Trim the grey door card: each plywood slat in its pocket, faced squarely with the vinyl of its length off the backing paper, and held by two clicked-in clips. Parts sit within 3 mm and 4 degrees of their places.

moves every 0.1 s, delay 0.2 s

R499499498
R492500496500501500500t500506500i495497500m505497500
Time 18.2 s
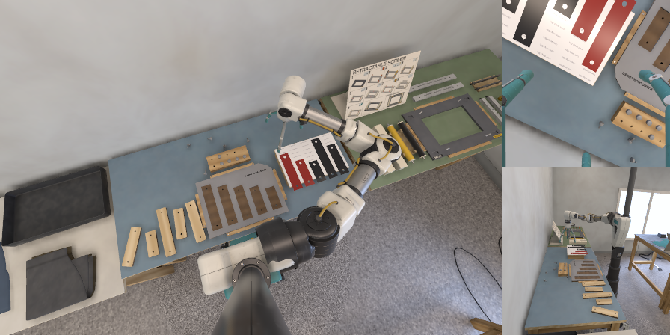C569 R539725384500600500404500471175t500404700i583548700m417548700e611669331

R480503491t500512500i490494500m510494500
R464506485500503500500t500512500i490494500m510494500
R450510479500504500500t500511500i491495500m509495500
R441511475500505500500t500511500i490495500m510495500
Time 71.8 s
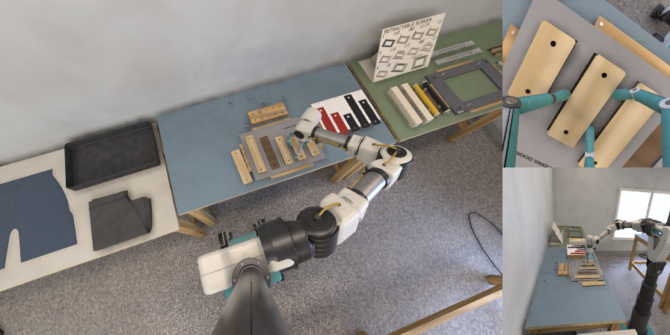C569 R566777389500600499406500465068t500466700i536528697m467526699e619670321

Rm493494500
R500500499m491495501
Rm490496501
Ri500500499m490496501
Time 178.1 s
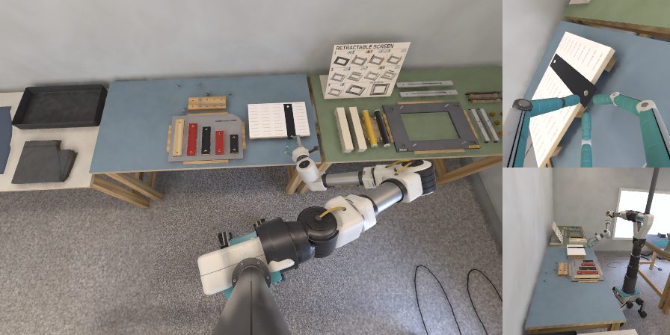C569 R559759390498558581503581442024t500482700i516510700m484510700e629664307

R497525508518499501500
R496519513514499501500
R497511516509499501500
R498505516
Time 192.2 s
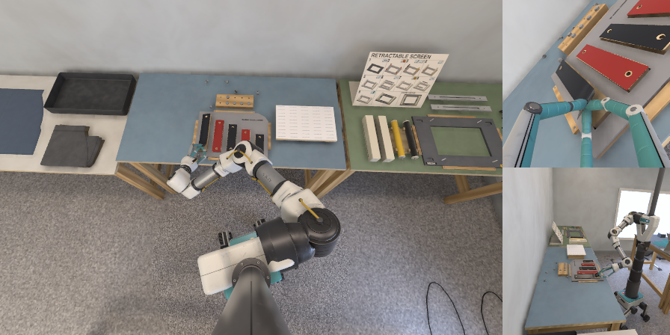C569 R433771389518549586519584449000t500496699i501503699m494504699e499693338

hold
hold
hold
hold
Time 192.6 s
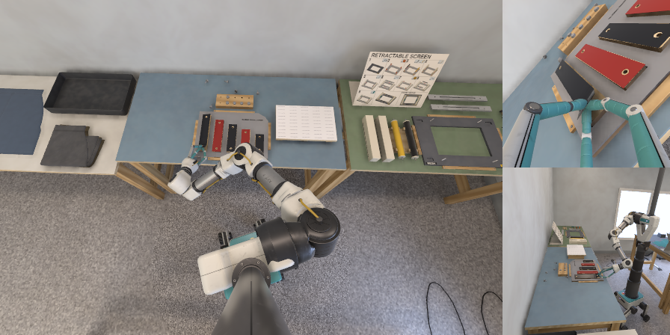C569 R433772389518548586519584449000t500496699i501503699m494504699e500693337

hold
R500499500
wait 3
R499498498
R499498497500501500500
R499499495500501501500
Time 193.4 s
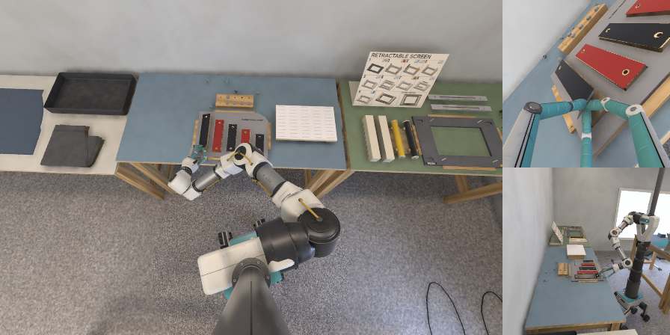C569 R433772389518548586519584449000t500496699i501503699m494504699e500693337

R499500495500501503500
R501500496500500507500
R503500498501500511500
R504501498501500513500
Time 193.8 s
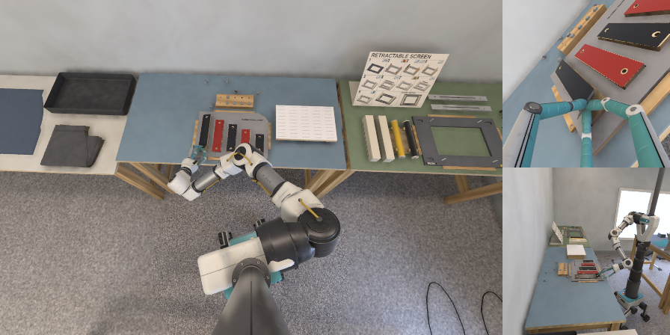C569 R433772388518548586517584449000t500496699i501503699m494504699e500694338

R503501498501500513500
hold
R501500499
hold
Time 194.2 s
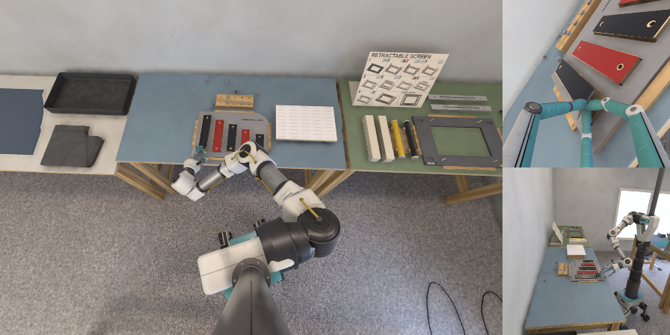C569 R433773388511550586505586450000t500496699i501503699m494504699e506695340

hold
Rt500516494i482488491m519488491
Rt500506498i494496497m507496497
Rt500499500i501500500m499500500
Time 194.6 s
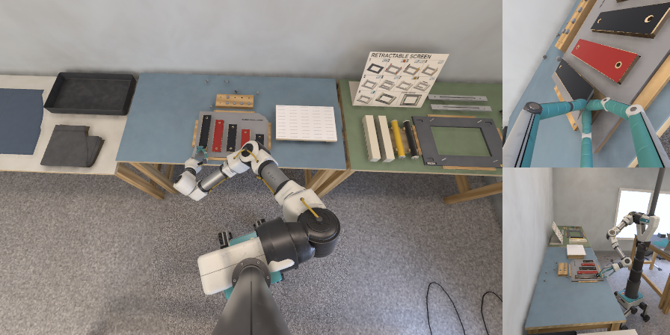C569 R433773388510550586503586450000t500495699i501503699m494504699e506695340

Rt500499500i501500500m499501500
Rt500498500i501500500m498501500
Rt500498500i501500500m498501500
Rt500494500i506503500m495503500
Rt500491500i511505500m493504501
Rt500493500i511504500m492504501
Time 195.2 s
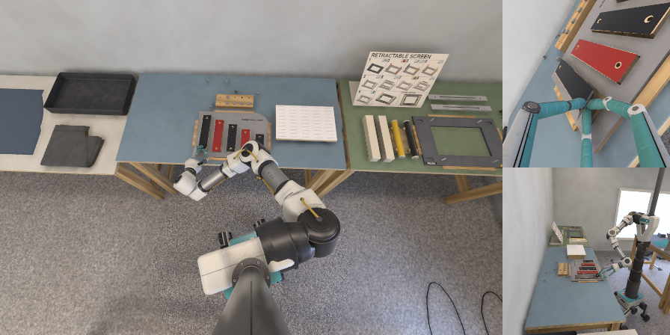C569 R434773388510550586503586450003t500492699i504505699m492505699e506695340

Ri506501500m491504501
R499499498i501500500m492503501
R498499492i499499500m492503501
R498499484
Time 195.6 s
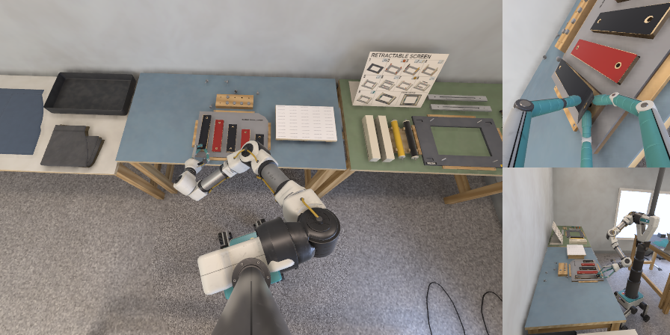C569 R434773388510550586503586450019t500484699i515509699m487508699e506695340

R498500475m496503501
R499499471m498503501
R499499476m502500500
R500498486500500501500m505498500
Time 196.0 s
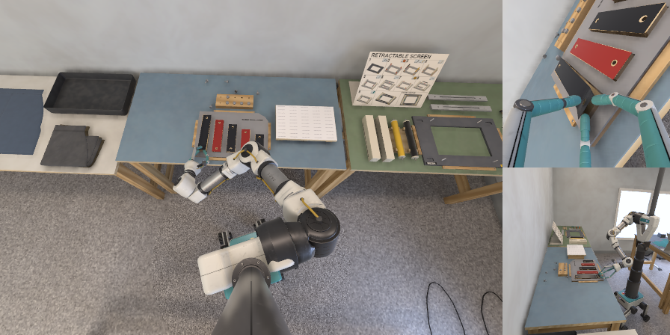C569 R433773383510550586503586450024t500484699i514508699m480510700e505696339

R502494502497499504500
R505490516494498508500m504498500
R505489533494498507500
R504493544e518483517
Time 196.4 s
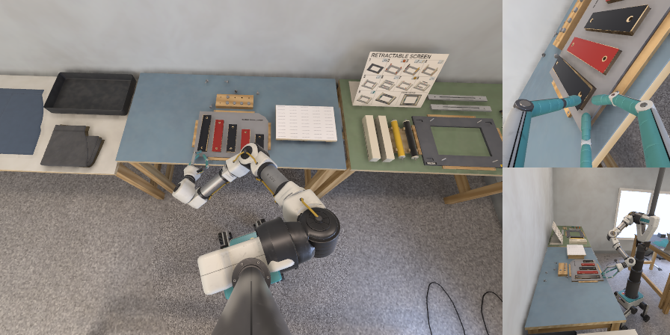C569 R434772379508552585501586448021t500484699i514508699m484509700e509695341

R502497551e510485512
R501500551
R501506540
R501510526
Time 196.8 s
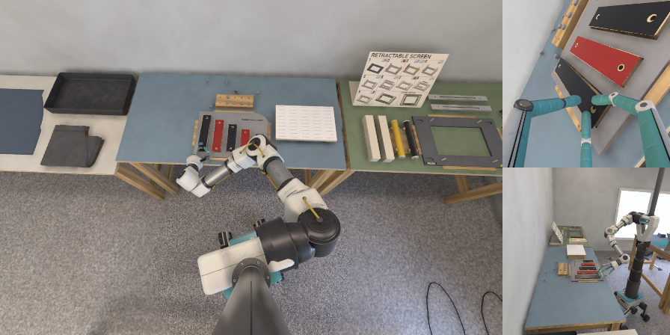C569 R434771393504556583498583445020t500484699i514508699m486508700e513691346

R500510510
R499506498
R499504485i501504501
R499503474i501506501m499503500
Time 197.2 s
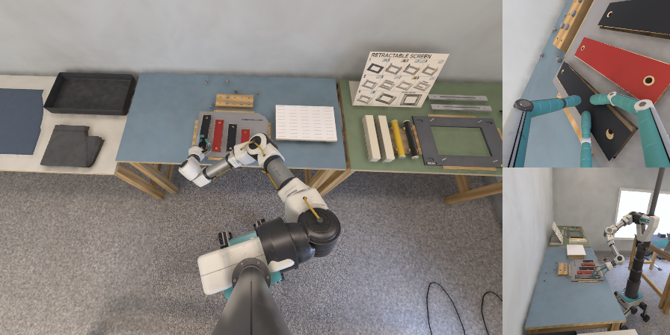C569 R435773402504555583498583445017t500484699i514504699m486506699e513691346

R498502465i501508501
R498501463i501510502m499505500
R498501472i501511502m499506501
Ri501511502
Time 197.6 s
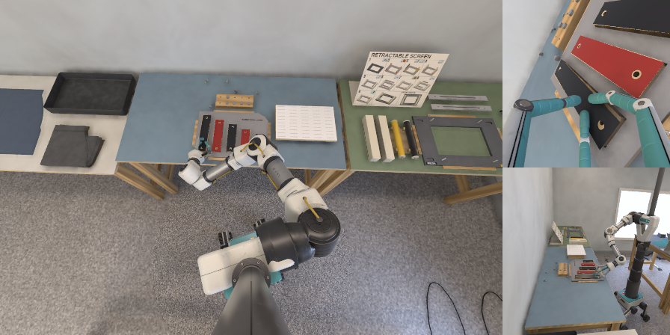C569 R434773395504555583498583445017t500484699i514503698m486505699e512693345

Ri501511502m499505501
Ri501512502m500505501
Ri501512502m500506501
Ri501513502
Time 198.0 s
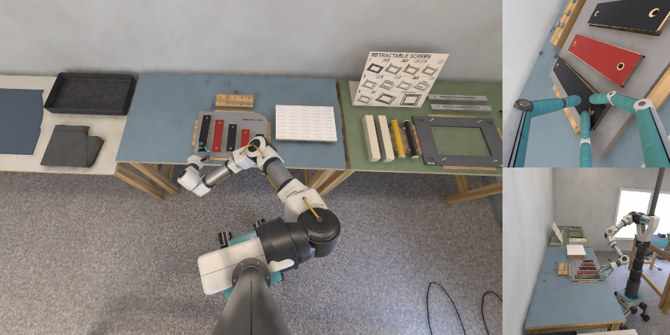C569 R434773391504555583498583445018t500484699i514504699m486507699e512694344

Ri501513502
R500504496i501514502
R500505496i501514502
R501505496i501515502m499506501
R502504496
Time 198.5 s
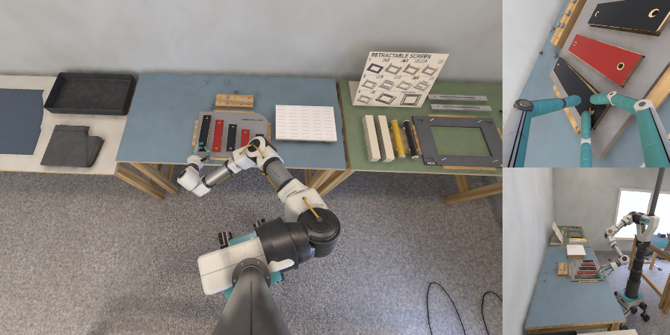C569 R434773391504555583498584445019t500484699i514507700m486507699e512694344

R503504496
hold
R503504497i503514501
Rm500507501
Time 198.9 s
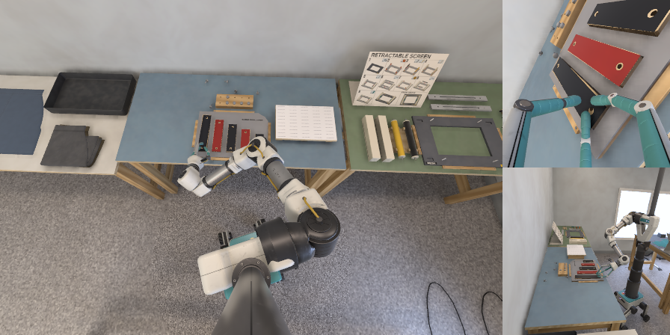C569 R434773390503555583498584445018t500484699i512508699m485507699e512694344

Ri504514502
Ri505513502
R501505497i506513503m501507501
hold
R502505498i507513503m502507501
R502505499
R503505501i507513503
R503505502i508513503
R503505503m502508501
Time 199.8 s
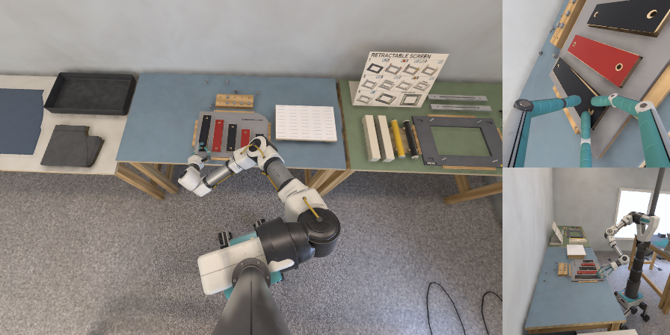C569 R435773391503555583498583445019t500484699i512508699m485508700e513694345

R504505503i509513504
Ri509512504
hold
R503506502m501506501
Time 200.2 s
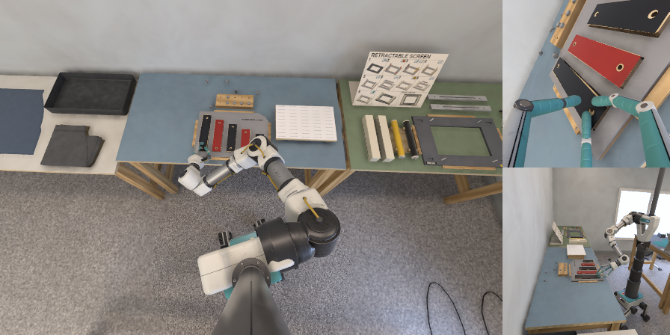C569 R435773392503555583498583445019t500484699i513509699m486509700e514693346

Ri509511504
Ri509511504
Ri509511504
R502503500t500495500i514514503m495509501e499497501
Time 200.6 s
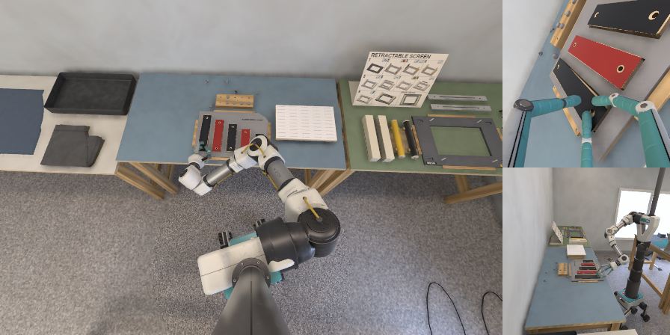C569 R435773392503555583498583445019t500484699i514509700m487509700e514693346

R502497500i515514503m494510501
R504485503498500500500i516515502m493510500
R505469507496500501500m493508501
R507462513492501502500i500499499m494505500
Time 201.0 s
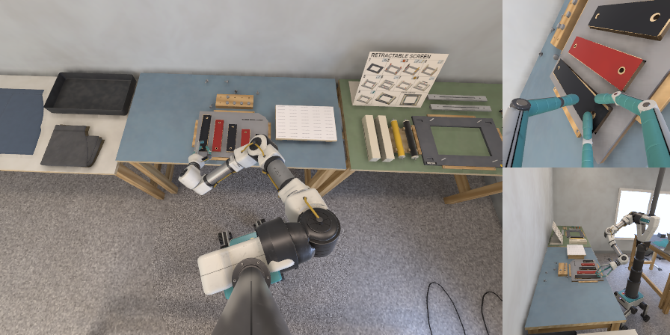C569 R436772392504556583498583444036t500479699i525519702m484513700e514691346

R508467518486502503500i492490498m499495500
R509479522480503504500i490489498m502493499
R510488525477503505500i493493499
R510493527476503506500i497497499m502497500
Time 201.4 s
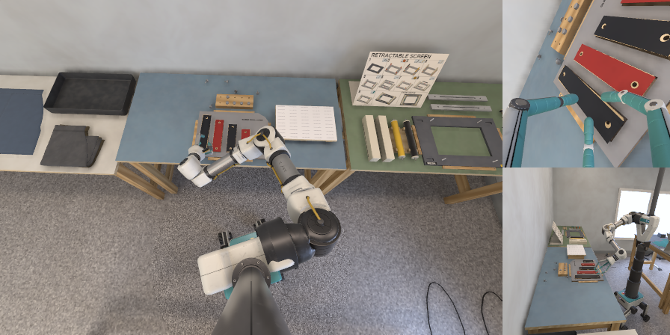C569 R439762398503569572493572431033t500479699i521513700m480513700e522683352

R511494529476503506500
R511495529476503506500
R512496530476503506500
R511496529476503506500
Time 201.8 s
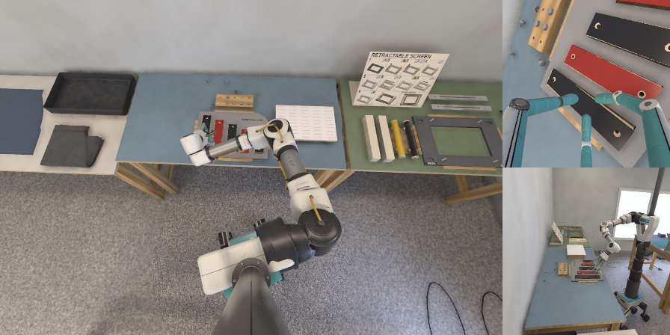C569 R442762405500585553487553416030t500479699i519511699m481511700e530678355

R512496530476503506500
R512496530476503506500
R512497530476503506500
R511497527478503505500
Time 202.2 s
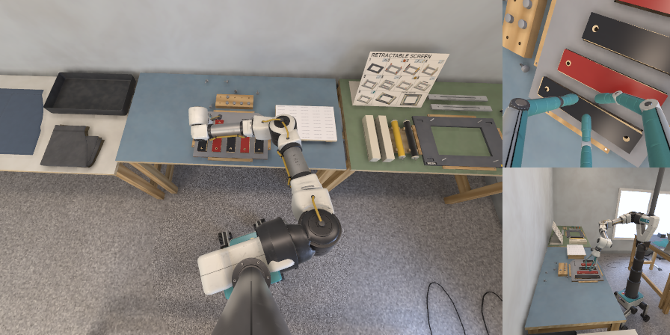C569 R447762414495597525481523405030t500479699i519511699m481511700e532675356

R509498523481502505500
R506498515486502504500
R503498507
hold
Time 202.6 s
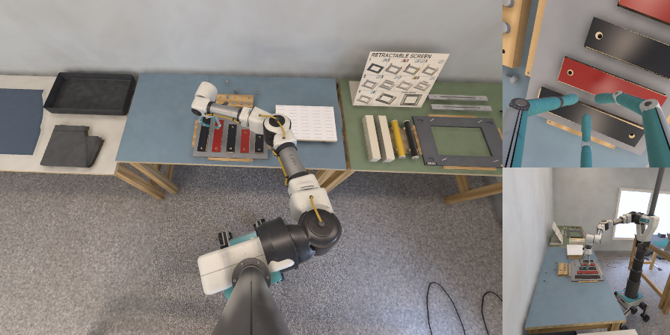C569 R449762420490599505477503403030t500479699i519511699m481511700e523673355

hold
hold
hold
B502502499
B507505497
